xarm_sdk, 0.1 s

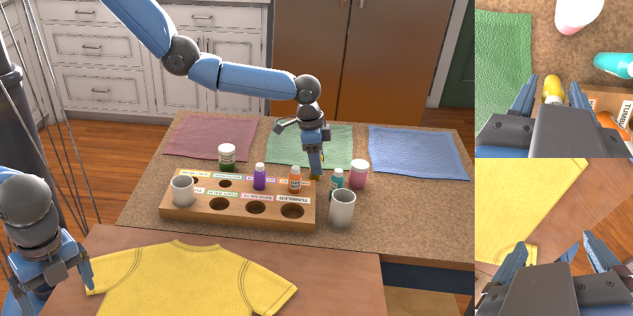R 533 -123 908, 0 0 -100, 0 -100 0, 94. L 533 593 849, 19 13 -97, 57 -82 0, 53. Base. Camera 1111 -221 1541, -61 55 -57, 67 74 -1
right.set_servo_cartesian([533.2, -123.1, 907.6, 180.0, 0.0, 0.0])
right.set_gripper_position(850)
left.set_servo_cartesian([533.0, 593.1, 849.2, -180.0, -13.0, 34.5])
left.set_gripper_position(478)
base.move(0.0, 0.0, 0.0)

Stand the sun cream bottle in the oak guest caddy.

right.set_servo_cartesian([533.2, -123.2, 907.7, 180.0, 0.0, 0.0])
left.set_servo_cartesian([533.0, 593.0, 848.6, -180.0, -13.0, 34.4])
left.set_gripper_position(451)
base.move(0.1, 0.1, 0.0)
